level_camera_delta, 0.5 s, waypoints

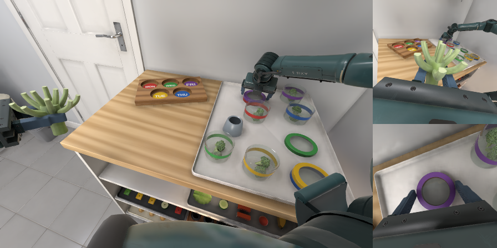R 308 389 608, 22 85 48, 91 1 -42, 98. L -300 236 289, 78 20 59, 60 1 -80, 33. Base. Head -21 43. Camera 1264, 0 68 73, 100 0 0

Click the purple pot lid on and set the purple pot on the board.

R503481498500502500485 L500500500500500500487 B500500500
